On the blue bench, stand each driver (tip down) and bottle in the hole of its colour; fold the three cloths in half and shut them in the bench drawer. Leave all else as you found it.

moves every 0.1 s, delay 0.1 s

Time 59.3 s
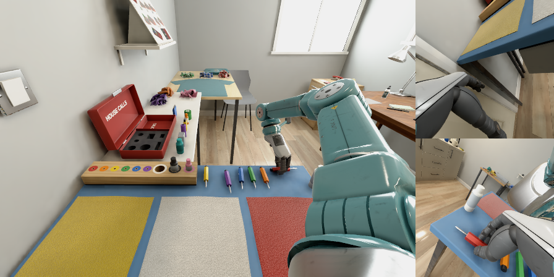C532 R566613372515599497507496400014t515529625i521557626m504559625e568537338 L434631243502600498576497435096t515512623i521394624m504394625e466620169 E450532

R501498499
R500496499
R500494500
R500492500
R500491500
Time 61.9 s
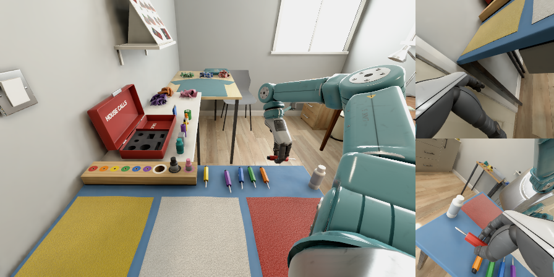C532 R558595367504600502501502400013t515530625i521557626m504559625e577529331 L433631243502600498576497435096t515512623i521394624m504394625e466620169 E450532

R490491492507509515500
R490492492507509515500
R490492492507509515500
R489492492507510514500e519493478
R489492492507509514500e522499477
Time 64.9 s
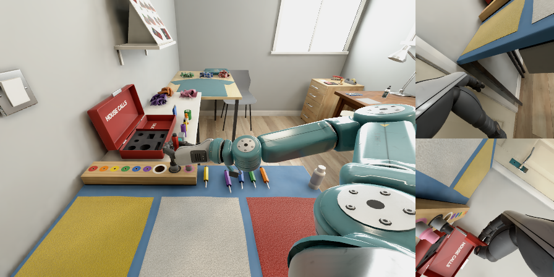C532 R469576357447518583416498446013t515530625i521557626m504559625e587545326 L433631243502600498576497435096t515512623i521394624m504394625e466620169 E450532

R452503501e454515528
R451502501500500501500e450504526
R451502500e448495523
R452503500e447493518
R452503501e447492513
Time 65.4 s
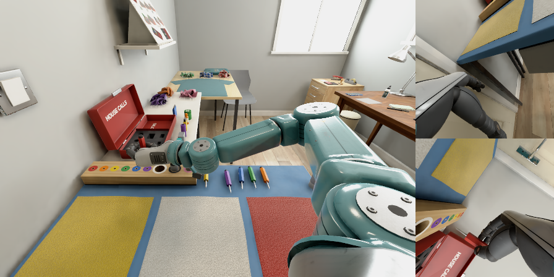C532 R441577357447517583416497447013t515530625i521557626m504559625e556549342 L434631243502600498576497435096t515512623i521394624m504394625e467620169 E450532

R452503501e446490509
R452503500e447489505
R453503501e449491501
R455503502e452492497
R460505504e457492495
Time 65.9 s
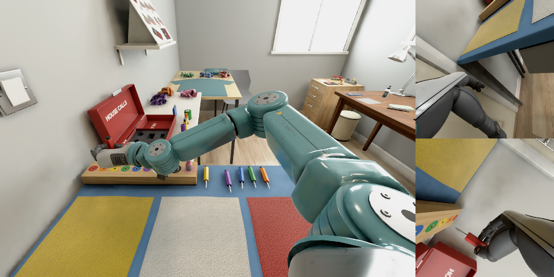C532 R418579358447517583415497447013t515530625i521557626m504559625e533545345 L434631243502600498576497435096t515512623i521394624m504394625e467620169 E450532

R464505506e462494493
R467507508e469502493
R470507508
R472508507
R475507507
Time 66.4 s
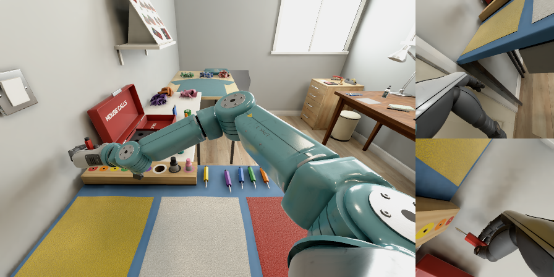C532 R400582362447517583416497447013t515530625i521557626m504559625e514544342 L434631243502600498576497435096t515512623i521394624m504394625e466620169 E450532

R482508505
R490509503
R496509501
R499506501
R500504500
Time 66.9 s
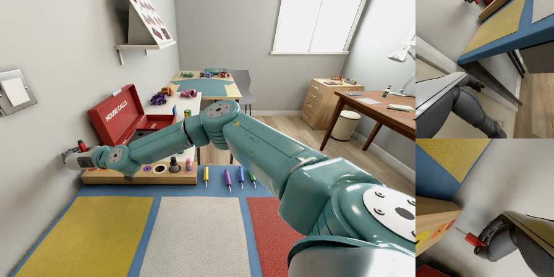C532 R393586364447517583416497447013t515530625i521557626m504559625e506549339 L434631243502600498576497435096t515512623i521394624m504394625e466620169 E450532

hold
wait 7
R501501500
R501503500
R501504500
R500504500
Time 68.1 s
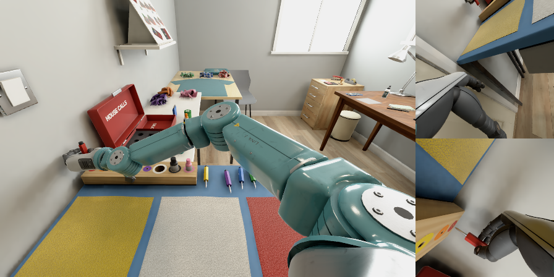C532 R393587364447517583416497446013t515530625i521557626m504559625e506550339 L434631243502600498576497435096t515512623i521394624m504394625e466620169 E450532

R500504500
R500503500
R500503500
R500503500
hold
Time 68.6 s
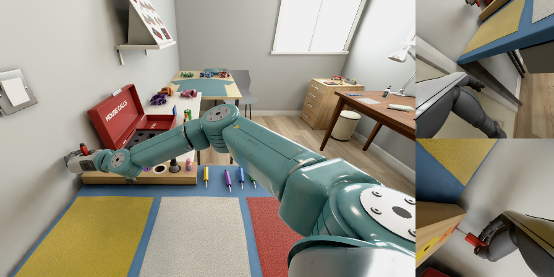C532 R394589364447517583416497446013t515530625i521557626m504559625e506551339 L434631243502600498576497435096t515512623i521394624m504394625e466620169 E450532

hold
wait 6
R500501500
R500503500
R500504500
R500505500
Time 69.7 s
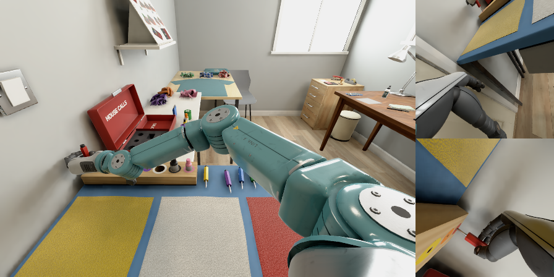C532 R394590364447517583416497446013t515530625i521557626m504559625e506552338 L434631243502600498576497435096t515512623i521394624m504394625e466620169 E450532

R500505500
R500506499
R500506499
R500507500
R500507500
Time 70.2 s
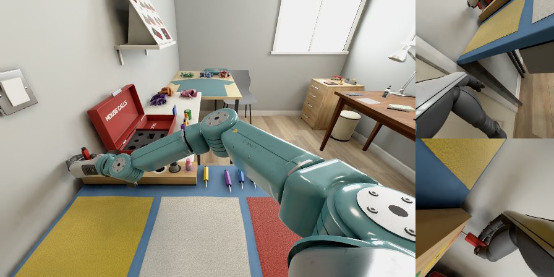C532 R394593363447517583416497446013t515530625i521557626m504559625e505554338 L434631243502600498576497435096t515512623i521394624m504394625e466620169 E450532

R500507500
R500506500
R500504500
R500502500
hold
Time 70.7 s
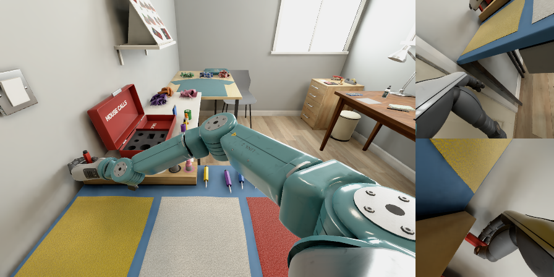C532 R393596363447517583416497446013t515530625i521557626m504559625e505556338 L434631243502600498576497435096t515512623i521394624m504394625e466620169 E450532

hold
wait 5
R502501501t501509498i500494498m500498499
R503501502t500501500i500499500m500499500
Rt500499500i500501500m500501500
Rt500499500i500501500m500502500
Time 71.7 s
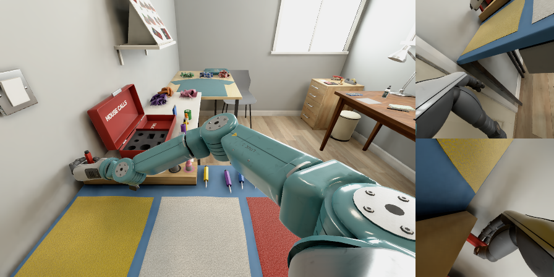C532 R394596364447517583416497447015t515529625i521558626m504560625e506556338 L434631243502600498576497435096t515512623i521394624m504394625e466620169 E450532

Rt500498500i500502500m500503500
Rt500498500i500502500m500503500
Rt500495499i500510499m500506500
Rt500497499i500508499
Rt500500499m500504500
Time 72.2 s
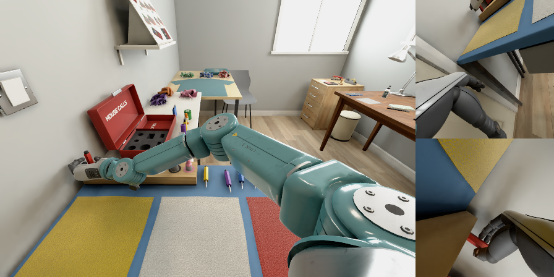C532 R394597364447517583416497446025t515525625i521565626m504565625e506556338 L434631243502600498576497435096t515512623i521394624m504394625e466620169 E450532

hold
R501499498t500507500i500493500m500495500
R503498494t500511500i500490500m500495500
R507496490t500503500i500498500m500499500
R511493486t500499500
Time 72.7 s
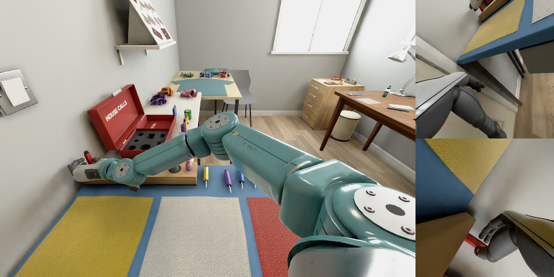C532 R396596362447517583416497446015t515532624i521561625m504563625e507555339 L434631243502600498576497435096t515512623i521394624m504394625e466620169 E450532

R514488485t500494500i500507500m500504500
R516483486
R518477490
R520473493
R521472497497499499500i500499500e521473506
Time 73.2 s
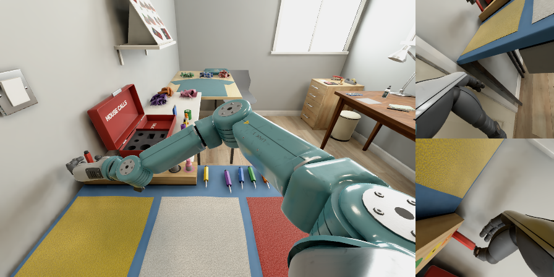C532 R403587355447517583416497446026t515527624i521568625m504567625e513549341 L434631243502600498576497435096t515512623i521394624m504394625e466620169 E450532

R521473502493498499500i500499500e520459503
R522475507488498500500m500499500e521454500
R522479511484497500500e525463499
R524482514482497499500t500501500e533477501
R528485515482497499500e537487500
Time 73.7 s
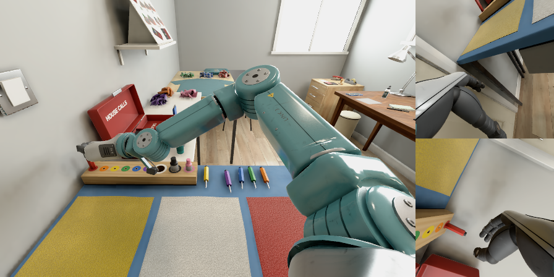C532 R415575358443532576418487444025t515527624i521567625m504566625e525531343 L433631243502600498576497435096t515512623i521394624m504394625e466621169 E450532

R533488517482497499500e540490499
R538491518482498497500
R542495519482498496500
R544496518482498496500
R546500517483500495500
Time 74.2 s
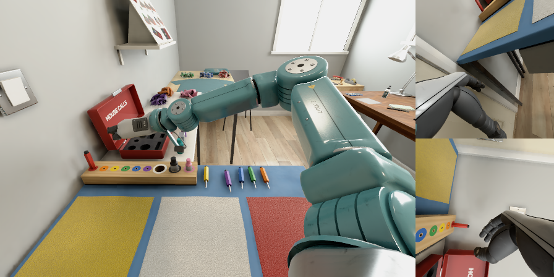C532 R434571366442557558420472447024t515527624i521567625m504566625e546526342 L434631243502600498576497435096t515512623i521394624m504394625e467620169 E450532

R547502514485501495500e538503491
R547505513487502494500e538512491
R548507513487502493500e535518491
R548507512487502493500e534524490
R548507510488502493500e532531490
